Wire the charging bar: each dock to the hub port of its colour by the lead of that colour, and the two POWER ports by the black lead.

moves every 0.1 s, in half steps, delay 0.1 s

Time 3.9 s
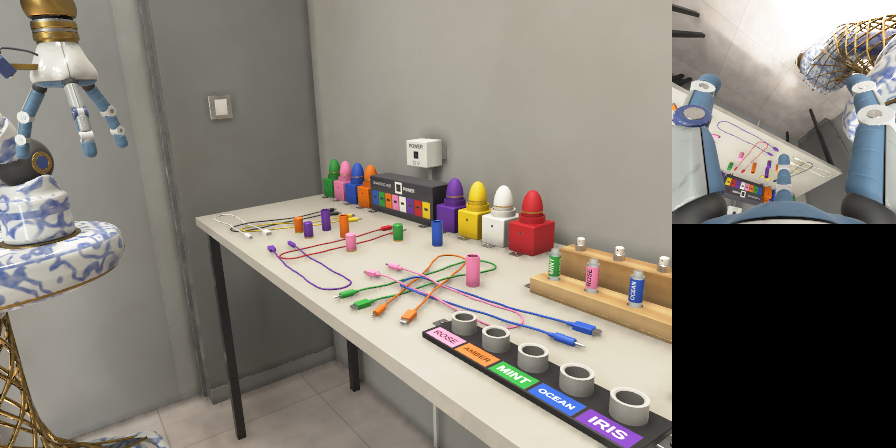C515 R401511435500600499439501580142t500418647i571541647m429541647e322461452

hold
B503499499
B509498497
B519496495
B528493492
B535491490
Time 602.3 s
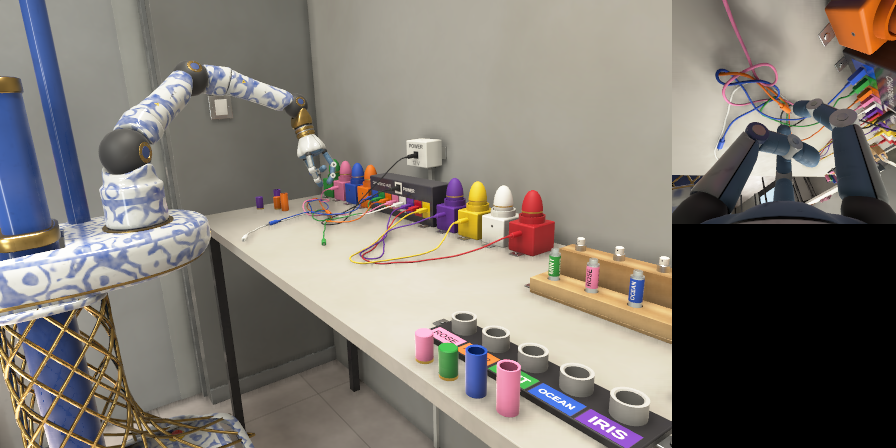C515 R484565618523594475563466430031t500529602i519510646m482510646e400482596

R515528435504556502500
R508536458504538502500
R503536484502520502500
R500524498
R500510500500502500500
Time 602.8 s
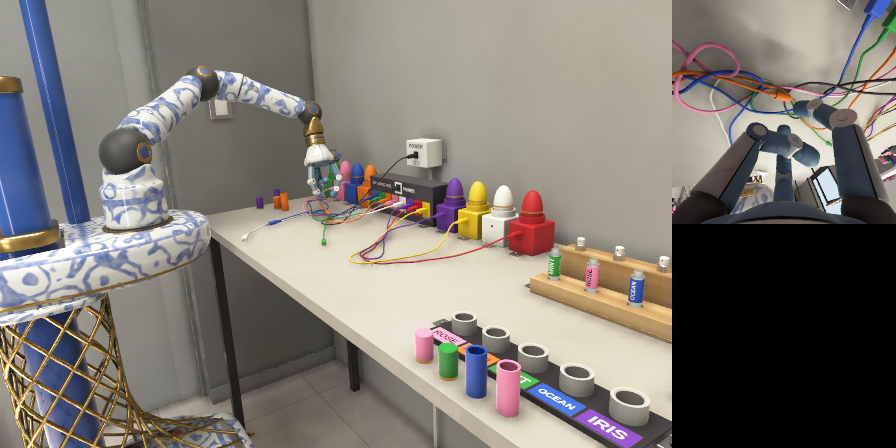C515 R486574607511595471535469411031t500529602i519510646m482510646e407487596

R500500500
hold
R500500500
R502512500
R502524502
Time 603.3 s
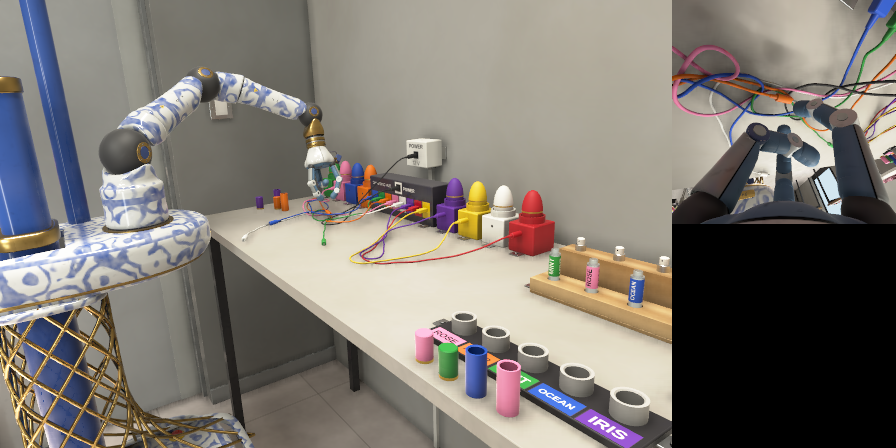C515 R486574607511595471534469411031t500528602i519510646m482510646e408487596

R502534504500502500500
R502538504
R500536502500502498500
R500528500
R500516500
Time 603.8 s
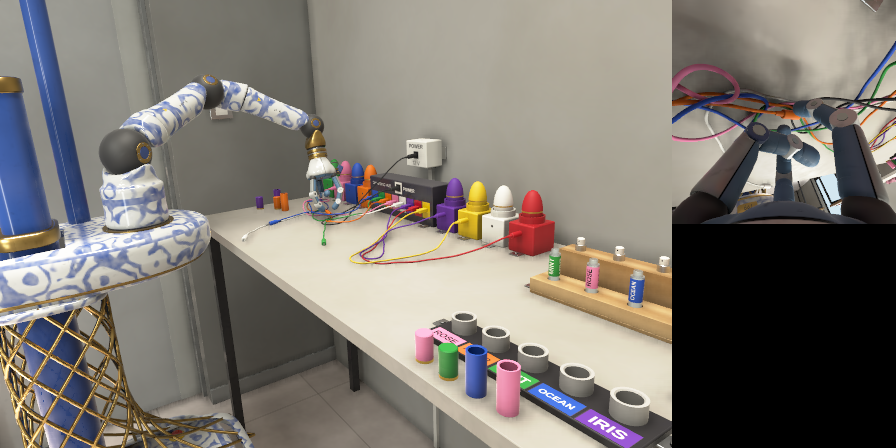C515 R486584607511595471533469411031t500528602i519510646m482510646e409492598

R500508498
hold
R500500500
hold
hold
R498498498500498500500
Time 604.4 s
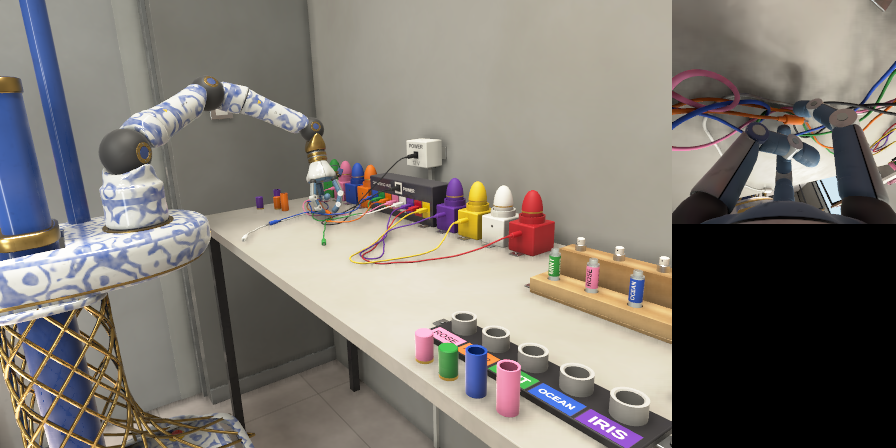C515 R486585607511595471533469411031t500528602i519510646m482510646e409493598

R498498498500496500500
hold
hold
Ri491496501m509495501
Ri482491494m518490493
Ri481490493m519489492
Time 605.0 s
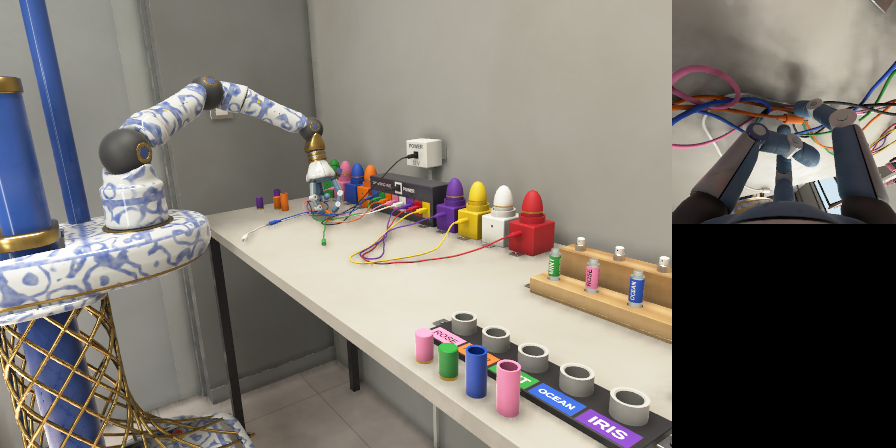C515 R486585607512595471534469411029t500529602i518509646m483510647e409492598

Ri482490489m517490489
Ri477491485m523491484
Ri477494485m524494484
Ri478497487
Rm523497486
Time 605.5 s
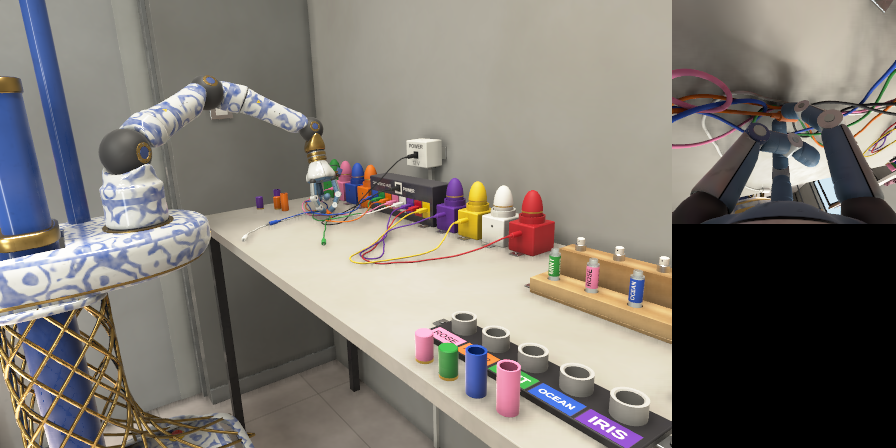C515 R486585607512595471534469411017t500528602i511499644m490499643e409492598

hold
hold
R500488496
R502476492
R505474486
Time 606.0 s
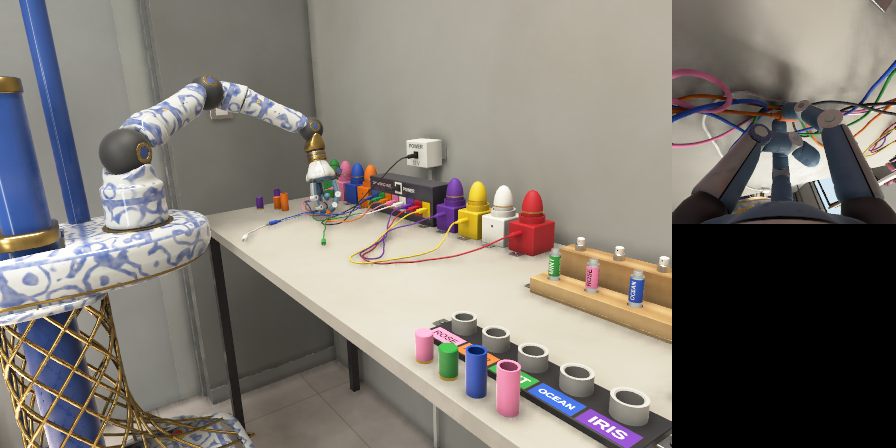C515 R486583607512595471534469411017t500529602i511499644m490499643e409491598

R505480484
R504488490
R502494496
hold
hold
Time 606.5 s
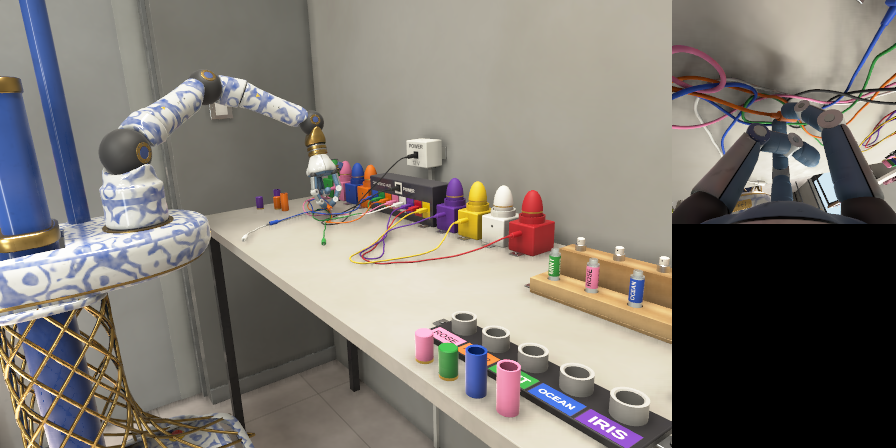C515 R487579604512595471534469411017t500528602i511499644m490499643e409489597

R500492504498490500500
R502484508498478500500
R501478512496464498500
R503478516496454498500e476480499
R505484522496448496500
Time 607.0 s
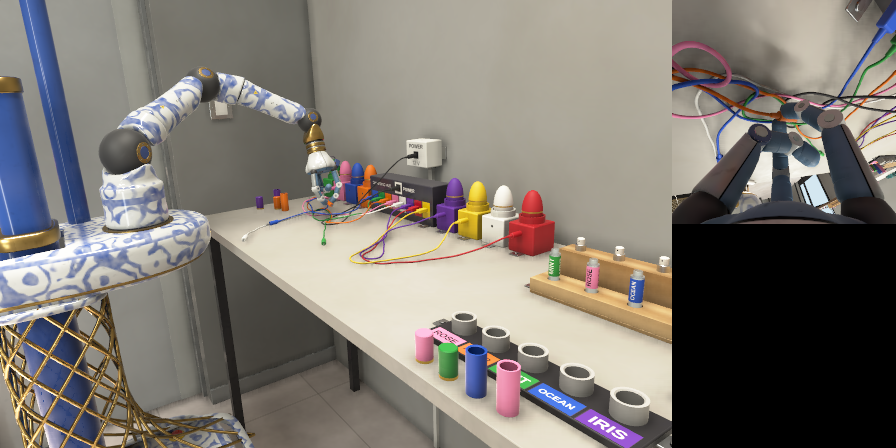C515 R487576606518594472551467420017t500529602i511499644m490499643e405485596

R507492522494446496500
R507498522494446496500
R507500520496446496500
R507502518496446496500
R509502516496446494500
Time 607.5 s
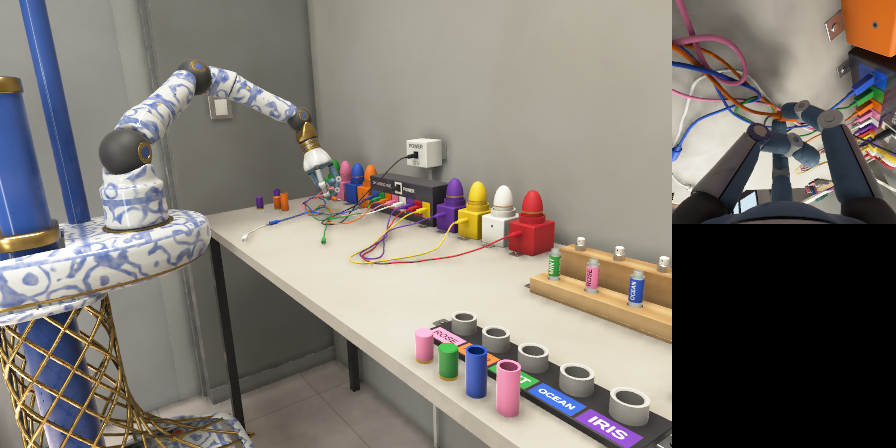C515 R490575612533593482581462455017t500528602i511499644m490499643e402480594

R511504517498448494500
R513504517498448494500
R515502513498446494500
R515502513500446496500
R519502513500446496500
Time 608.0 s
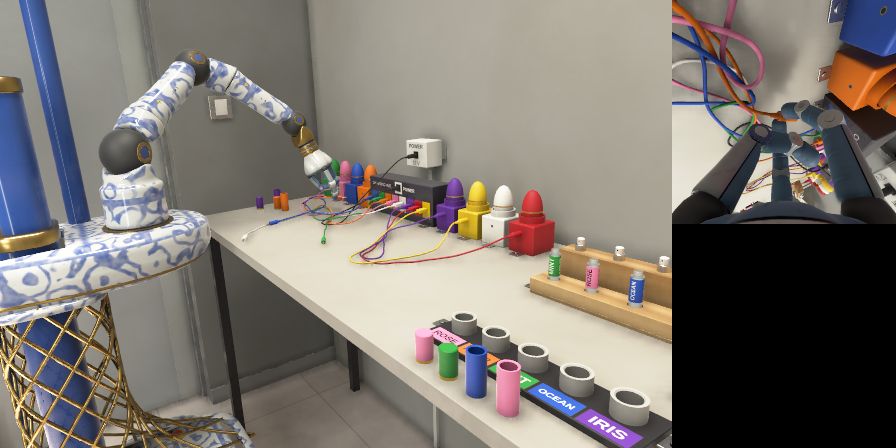C515 R493576617542591497590458494017t500529602i511499644m490499643e405475590

R521504513500446496500
R523506513502448496500
R525506513502452496500
R524504509502464496500
R518502507502476498500
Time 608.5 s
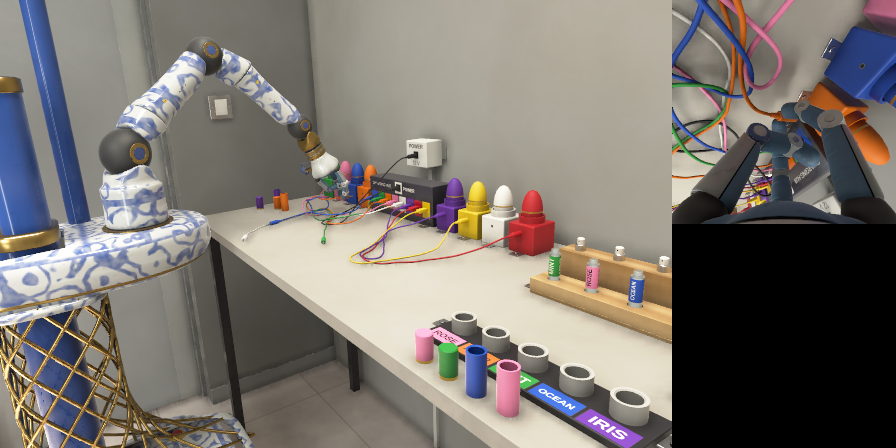C515 R499577622543589518581454536017t500528602i511499644m490499643e418470578

R512500505
R510500504
hold
R502500502
R502500500
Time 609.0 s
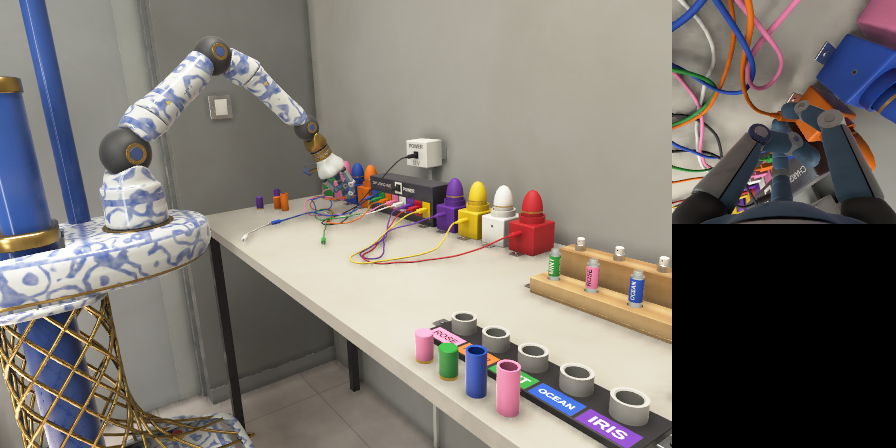C515 R502577623541588523576453544017t500529602i511499644m490499643e423471574

R500500500500498500500
hold
R500498500500500500500
R502500500
R510500506
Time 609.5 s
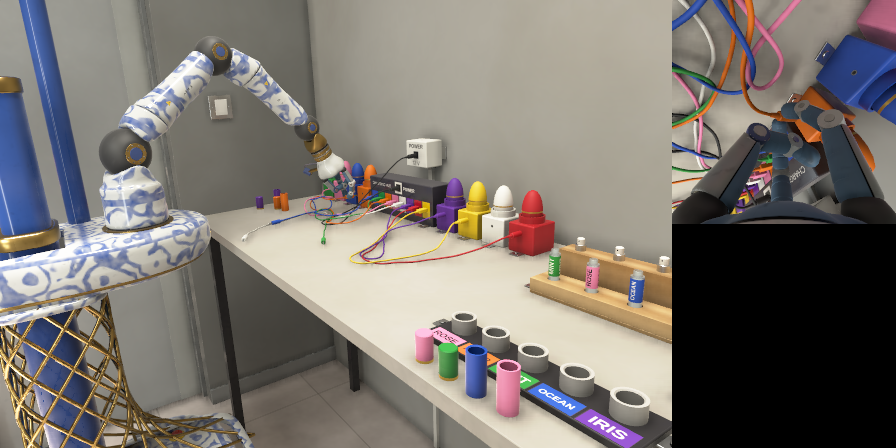C515 R502577623541588524576453544017t500528602i511499644m490499643e423471574

R519498513500498500500
R519500511
R516500509
R512498507
R512500507
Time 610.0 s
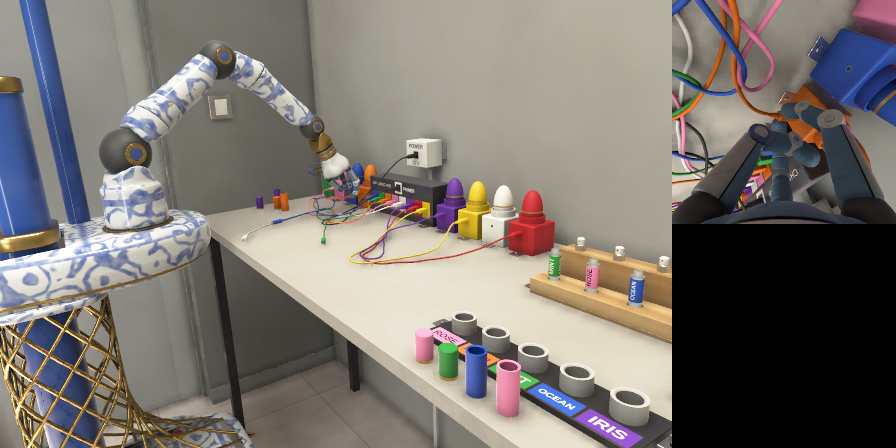C515 R506577626541588524576453545017t500529602i511499644m490499643e426474575

R512500507
R512500507
R512498509
R512500507
R508500504
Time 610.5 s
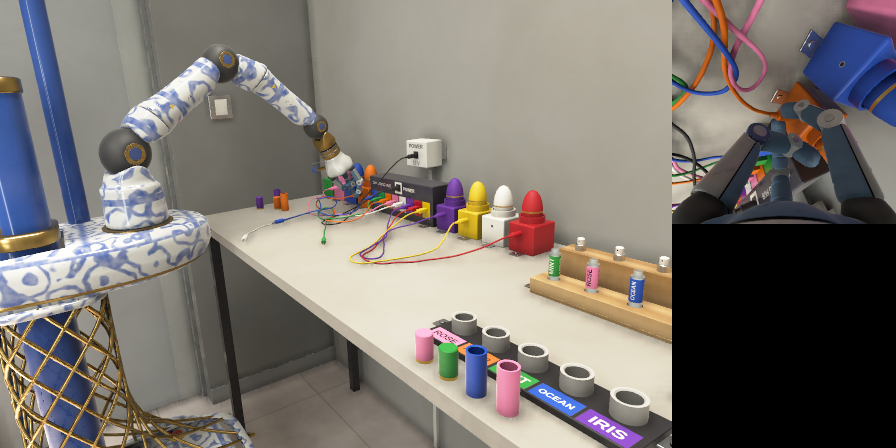C515 R509577627541588524576453545017t500528602i511498644m490498643e427476575

hold
hold
hold
Ri511506499m487507501
Rm489507499
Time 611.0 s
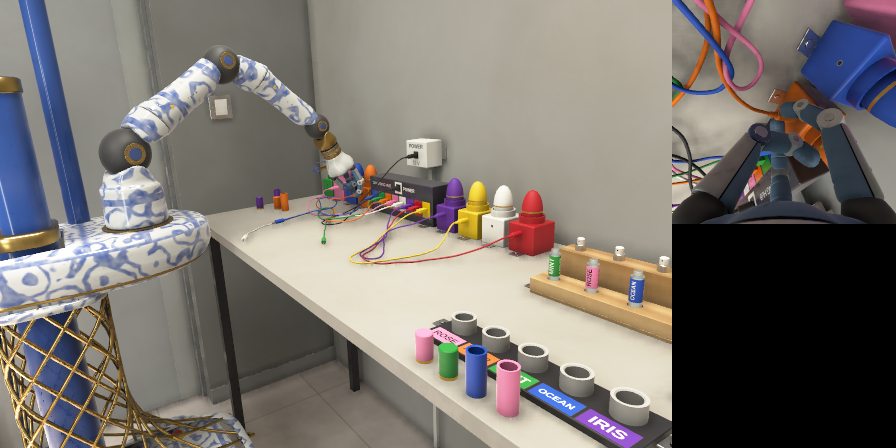C515 R509577628541588524576453545018t500529602i511497643m490496642e427476576

Ri511507498m489507498
Ri509508501m491508501
Ri500506503m499506504
Ri496505504m503505505
Ri494502504m505502504
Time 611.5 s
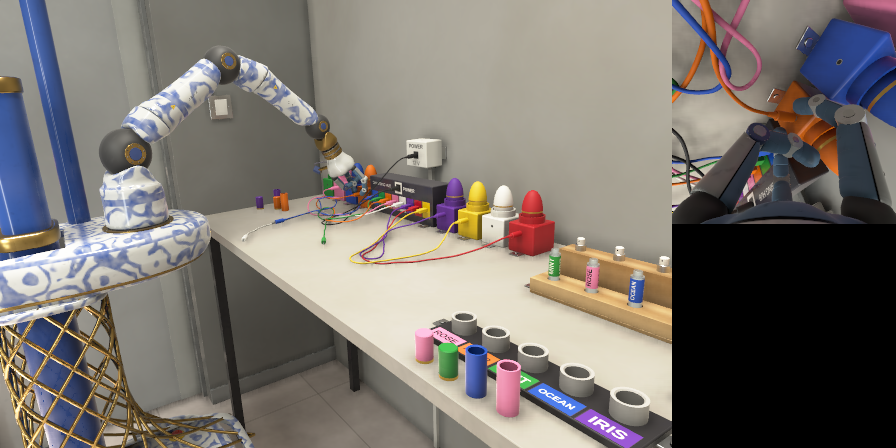C515 R510577628541588524576453545033t500529602i521508644m479508645e427477576

Rm504501502
Ri497500501
hold
hold
R483494489
R469490478
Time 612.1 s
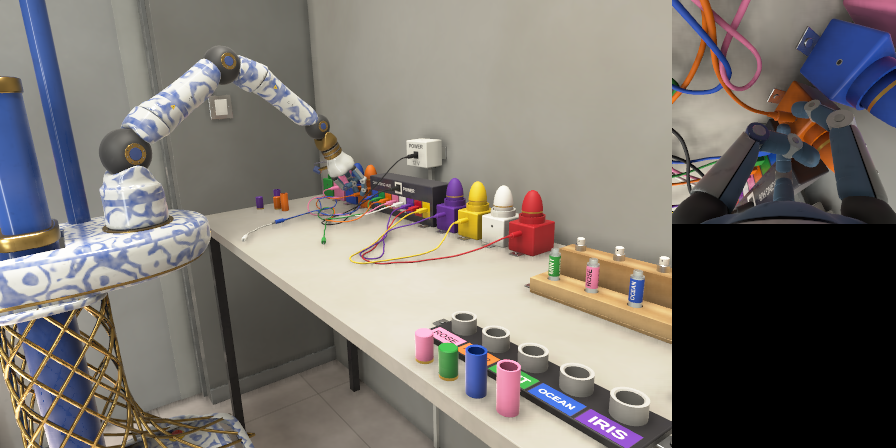C515 R509577628541588524576453545028t500528602i517509646m483509647e427475575

R473500483
R488514491
R498514498
R500506498
hold
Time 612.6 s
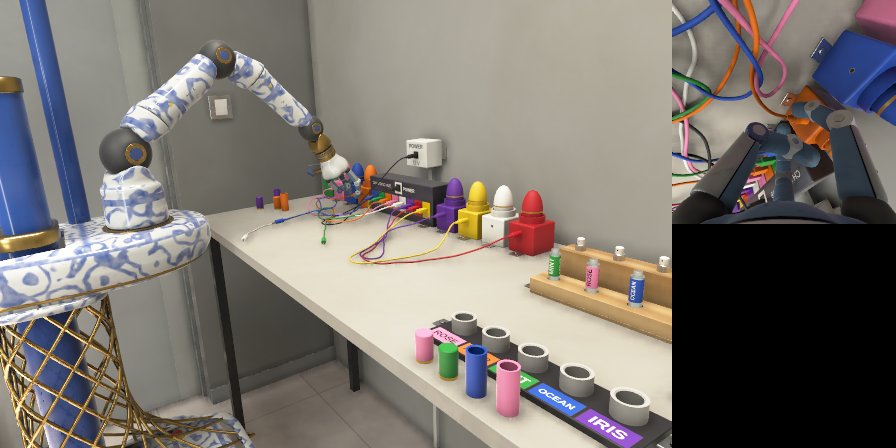C515 R505578625541588524576453545028t500529602i517509646m483509647e425473574

hold
hold
Rt500500499
Rt500499500i497499500m503499500
Rt500500501
Rt500500501
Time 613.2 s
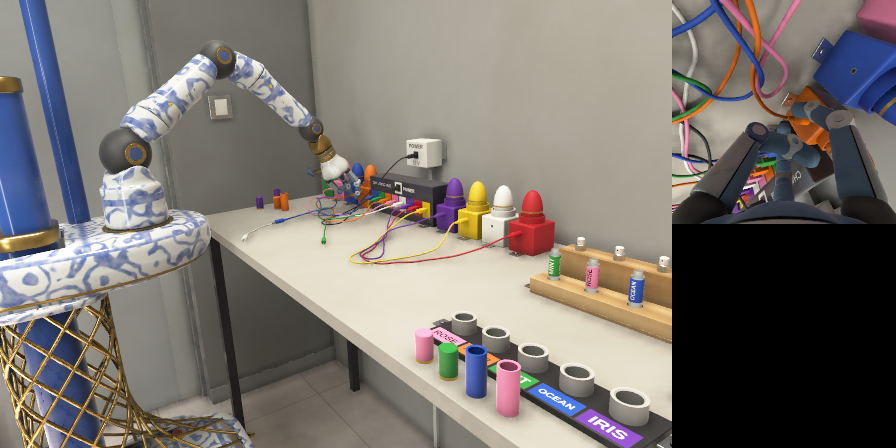C515 R505578625541588524576453545026t500528602i515508647m485509647e425473574

Ri497499500m503499500
Ri497499500m503498500
Rt500500499i497499500
Ri497500500m503498500
Ri496500500
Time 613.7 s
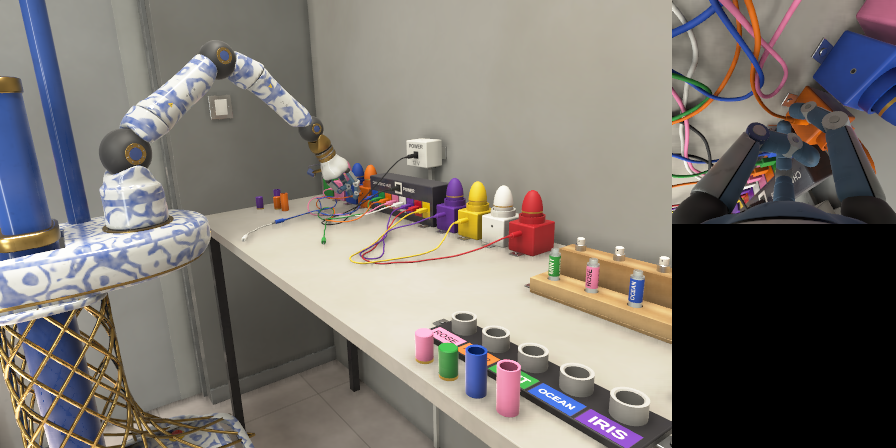C515 R505578625541588524576453545022t500528602i513507647m488507647e425473574

Rt500500501m503498500
hold
Ri497499500
Rt500499499m504499499
Rt500499500i496499500m505499499
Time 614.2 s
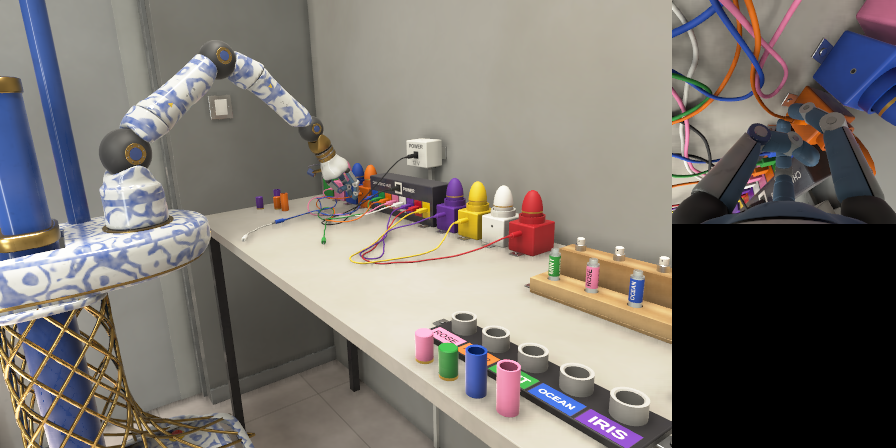C515 R505578625541588524576453545019t500528602i512507648m490505647e425473574

Rt500501500i492497497m505499498
R506500504t500501501i489495495m505499498
R510498508i487495493m505499497
R512498509i487497492
R512498507i487501492m506504497
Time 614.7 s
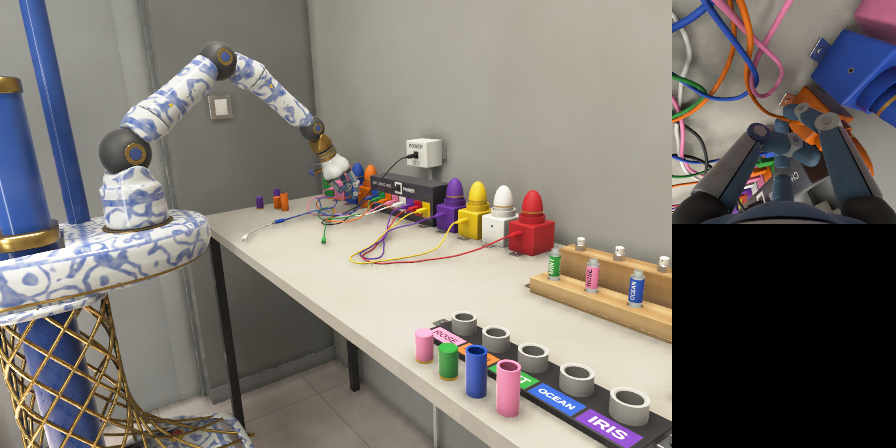C515 R506578626541588524576453545015t500529603i508501646m490501646e426474575

R510498504i488505493m507508498
hold
hold
hold
Ri490497494m512499495
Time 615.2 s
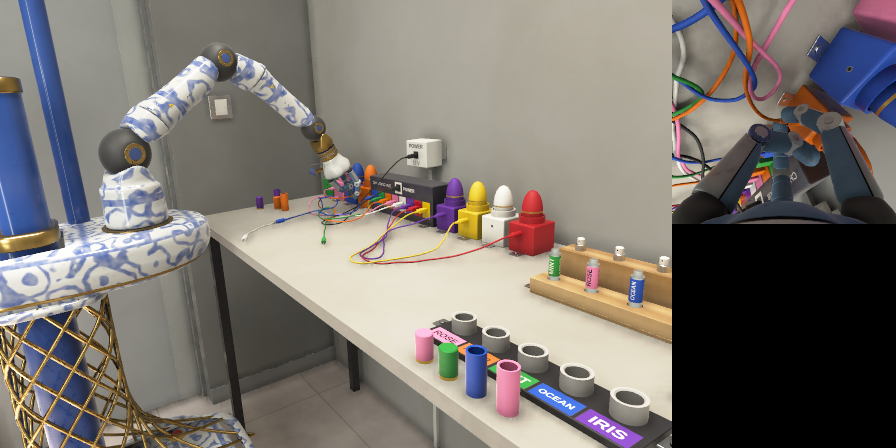C515 R506578626541588524576453545015t500529603i507501643m489501645e426475575

Ri483493486m520495487
R506500504500498500500m519495487
Ri483497488m517498490
Ri484500490m516500491
R500498500i484501491m516501492
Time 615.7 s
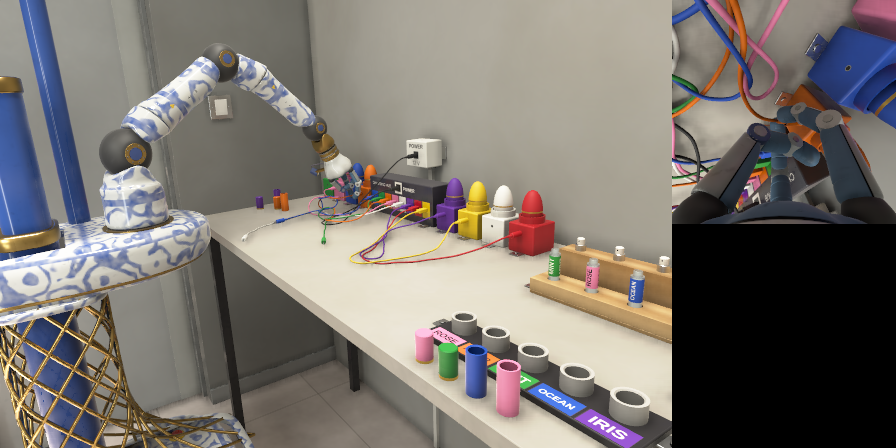C515 R507578626540588524576453545015t500529603i506496640m490497642e427475575

hold
hold
hold
R508500504
R516500509
R521498513
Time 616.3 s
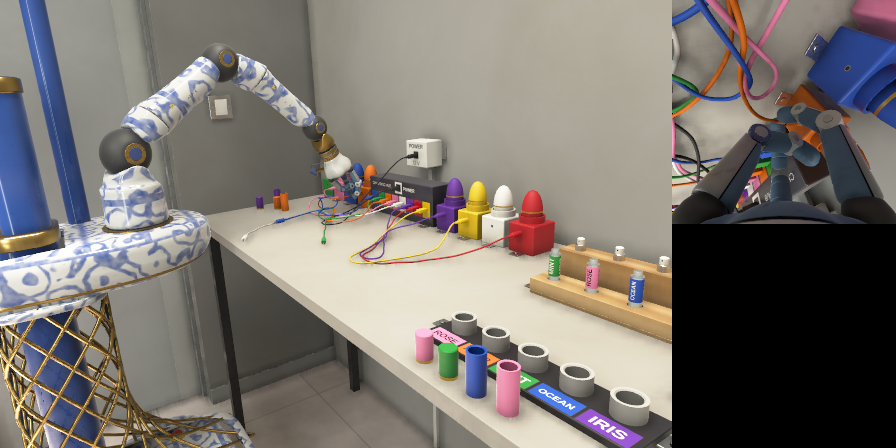C515 R507578627540588524576453545015t500529603i506495639m490496642e427476575

R523500515
R525500515
R527498515
R531498516
R533498518
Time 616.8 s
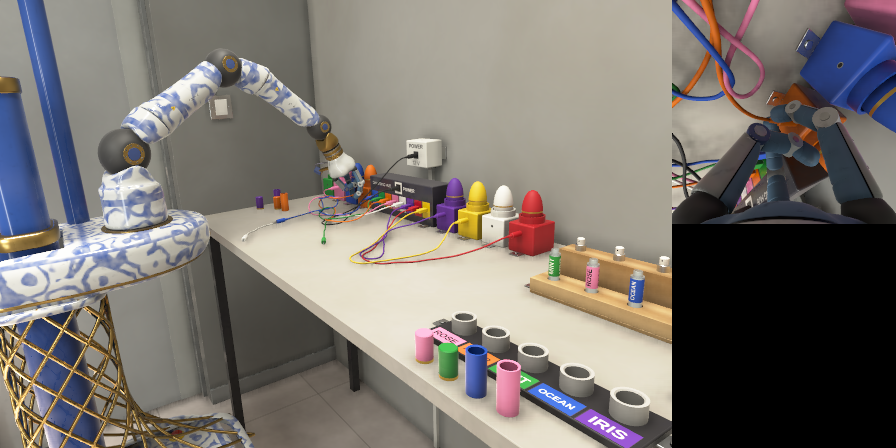C515 R510578629540589523576454545024t500529603i506487635m490486638e429480577

R529498515
Rt500500499
hold
hold
R506498500
R490498490
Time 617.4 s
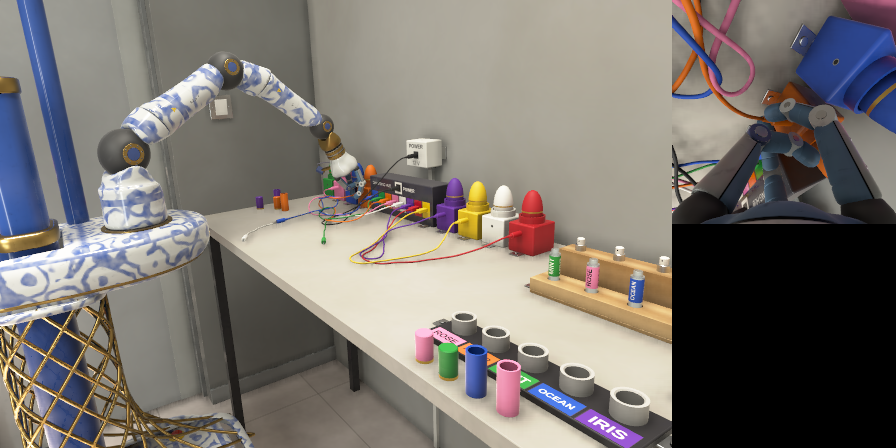C515 R512578630540589523576454545029t500529602i506483633m490482636e429480577

R479498483
R477498483
R483498487i484504492m517504493
Ri483498489m517498490
R496498496i482495487m517495488
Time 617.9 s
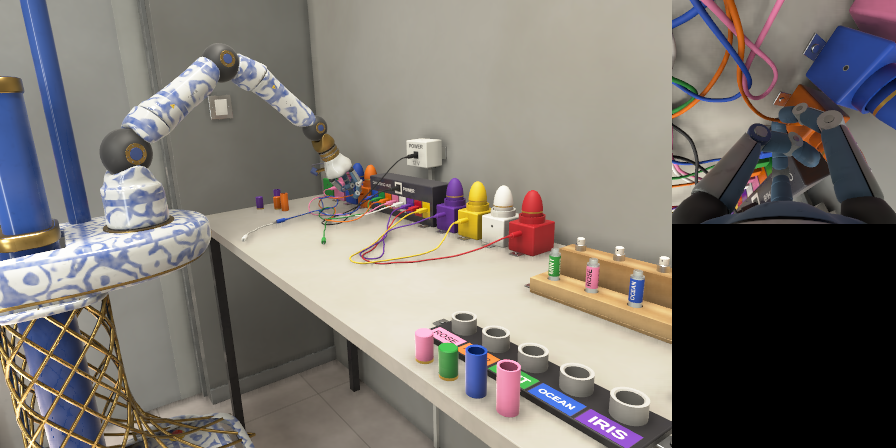C515 R507578627541588524576453545014t500528602i507500641m490500643e427475575

hold
Ri504503501m497503499
Ri512507501m489507499
Ri511506498m489507498
Ri511506498m488507498
Ri508506504m495505503
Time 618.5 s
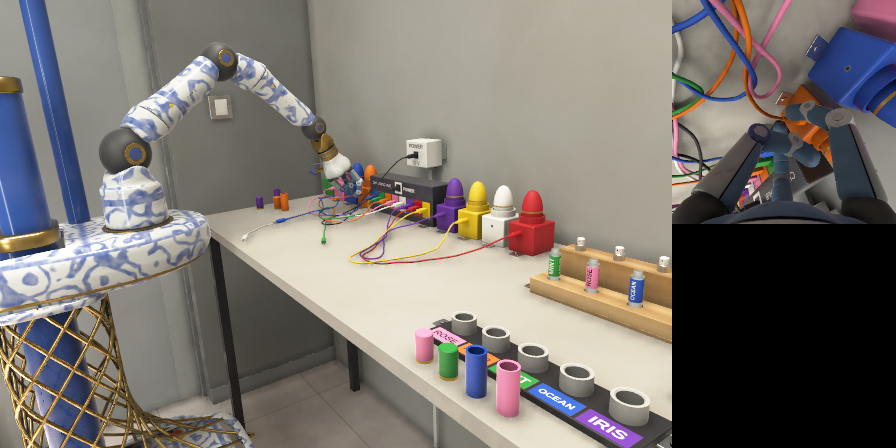C515 R507577626541588524576453545027t500529602i516505640m482505641e426475575

Ri503505506m500504505
Ri499503505m503502505
Ri497501502m504501502
Ri498500501
hold
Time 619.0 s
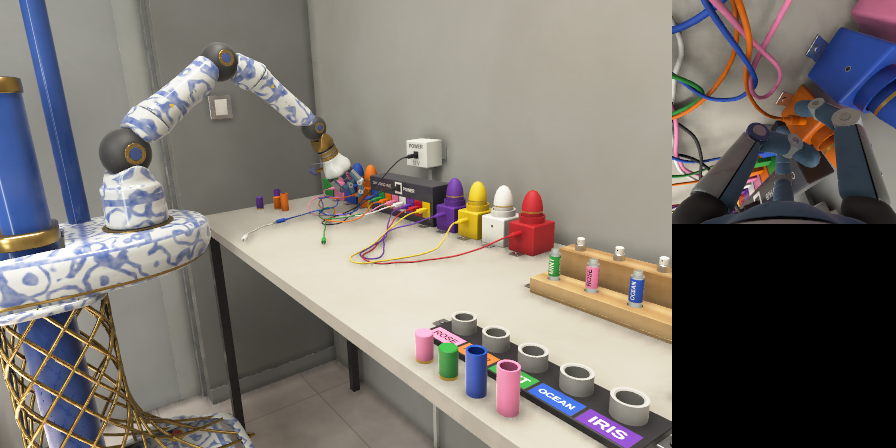C515 R507578626540588524576453545032t500529602i519511646m481510646e426475575

Ri499500501m501500501
hold
hold
R482492491500508500500
R463484480500520500500
R449478478500540500500
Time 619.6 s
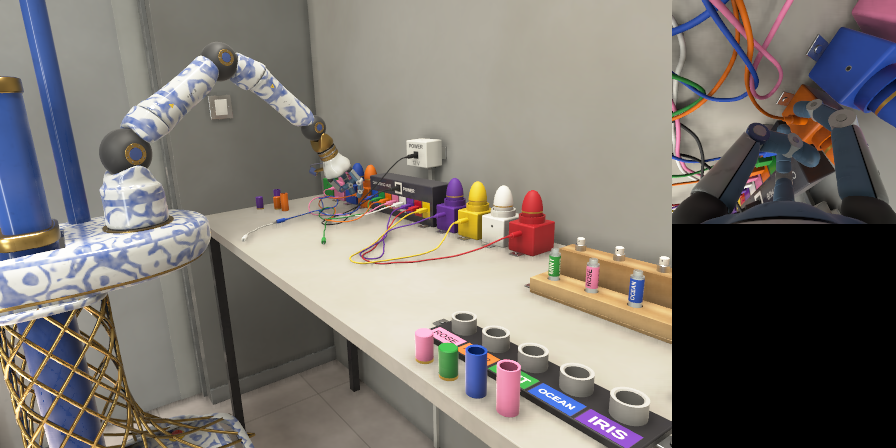C515 R504577625541588522578453542031t500529602i518511647m482510647e422472576

R447476479500558500500
R447472485500570500500
R451472488500572500500
R454478490500572500500
R456486490500572502500
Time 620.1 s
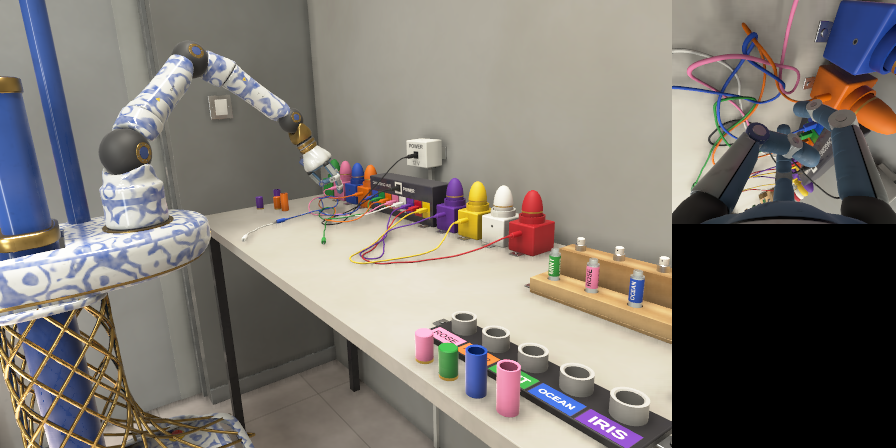C515 R491571619546589498589454495031t500529602i518511647m482510647e398473591

R456490490500572502500
R458494490500572500500
R460496490500572500500
R463496488500572502500
R465498486502572502500
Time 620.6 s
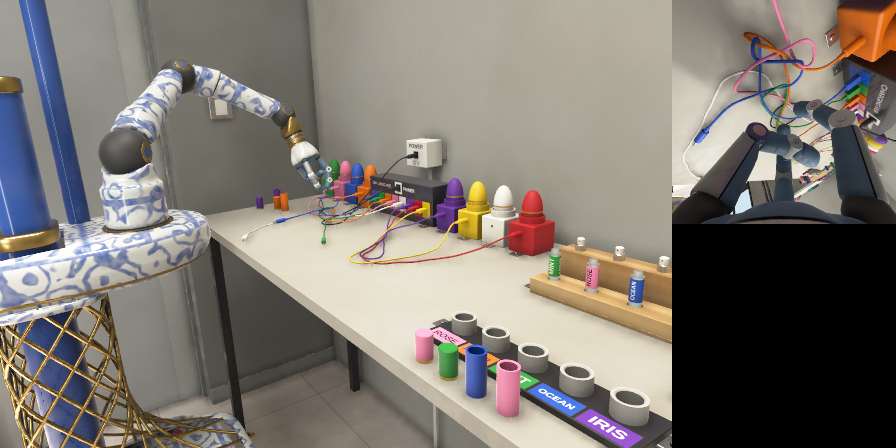C515 R481569616537589474571455446031t500529602i518511647m482510647e391481598

R467498486502572502500
R467498484502572502500e515534515
R467498482502572502500
R465500482502570502500
R465500480502570502500
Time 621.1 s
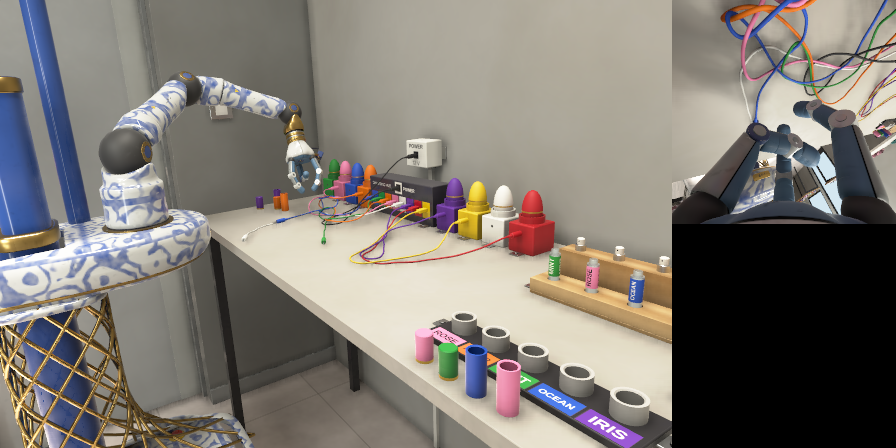C515 R470568611509590457518456412031t500529602i518511647m482510647e394490602

R465500478502572500500
R465502476502570500500
R461506474502570502500
R459510474502570502500
R467526476502570500500
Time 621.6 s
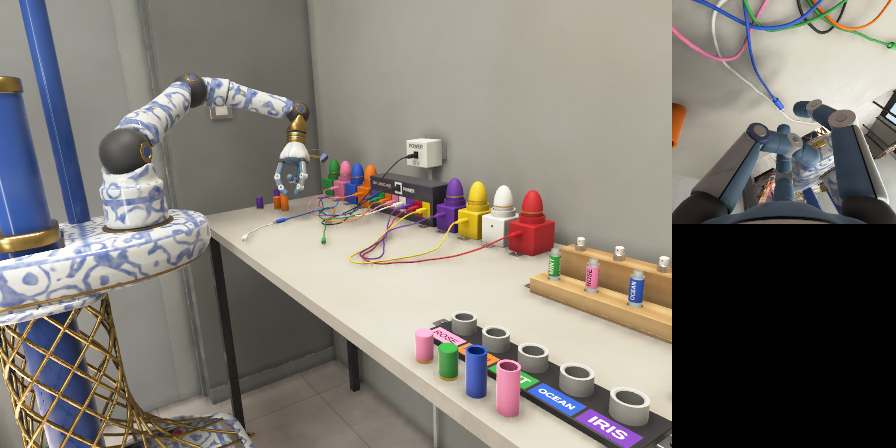C515 R459569605482590461461457418031t500529602i518511647m482510647e397489601

R477542481502564500500e510518504
R489546487502546500500e512522507
R496538496500524500500
R500522498
R500508498500502500500
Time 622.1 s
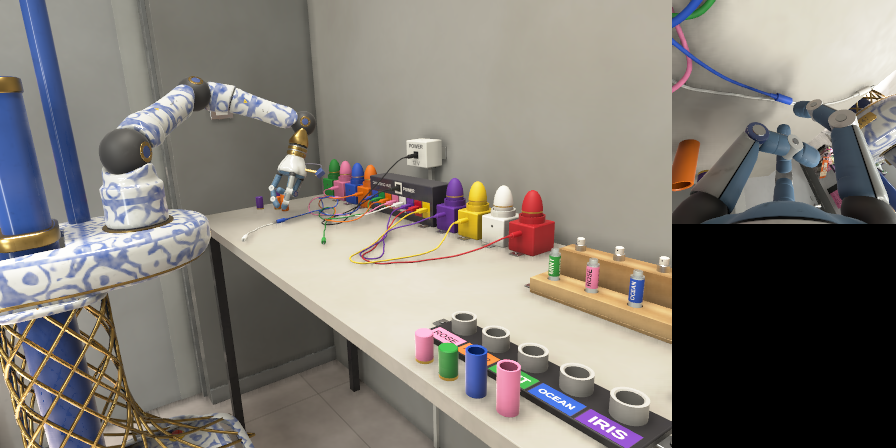C515 R454579602468591472431458441031t500529602i518511647m482510647e400494602

hold
R500498500
R500502500
R500514496500502500500
R498526494
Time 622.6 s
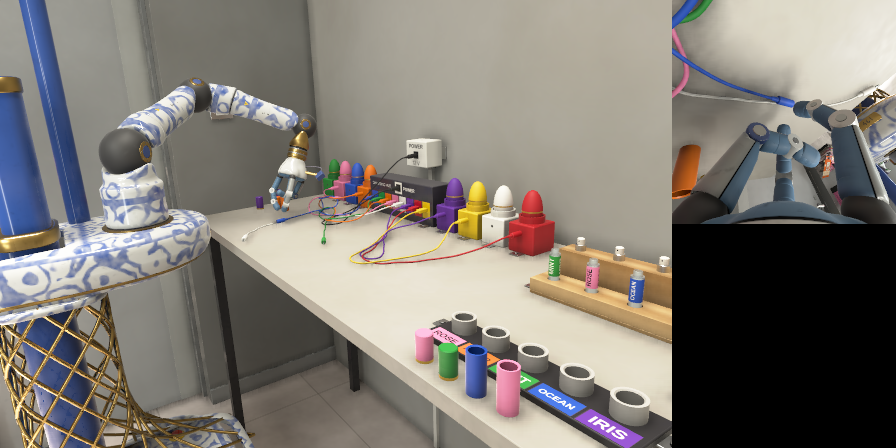C515 R454580602468591473431458441031t500529602i518511647m482510647e400494602

R498532494500502500500
R498530498
R500520500
R500508500
R500502500
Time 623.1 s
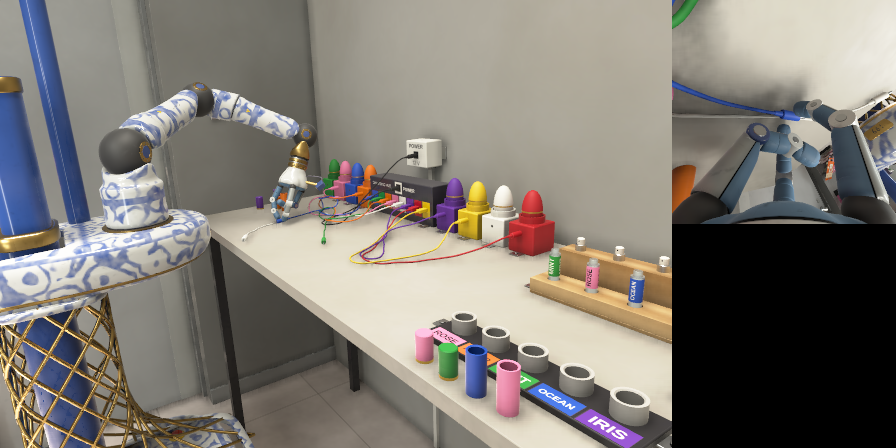C515 R454586601467591473430458442031t500529602i518511647m482510647e401497603

hold
R500500500
hold
hold
R500500500
R500502500
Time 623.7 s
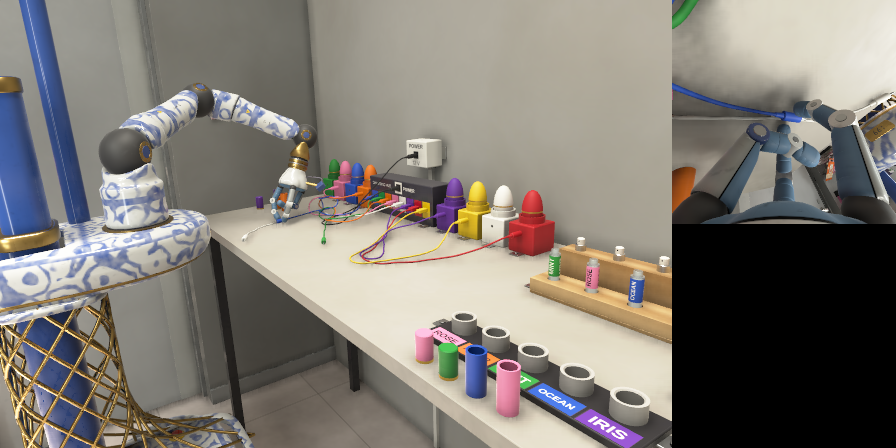C515 R454587601468591473430458442031t500529602i518511647m482510647e401497603

hold
hold
hold
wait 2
R500502500
hold
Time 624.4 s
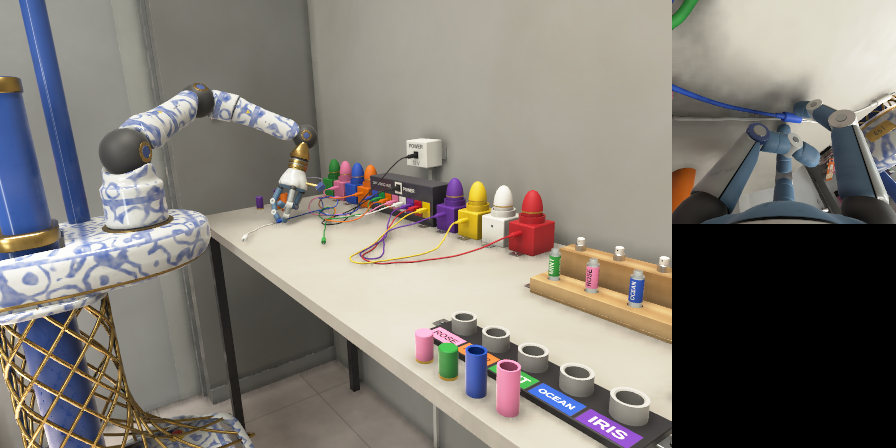C515 R454587601468591473430458442031t500529602i518511647m482510647e401497603

R500500500500502500500
Rm499500499
hold
hold
R500502498
hold
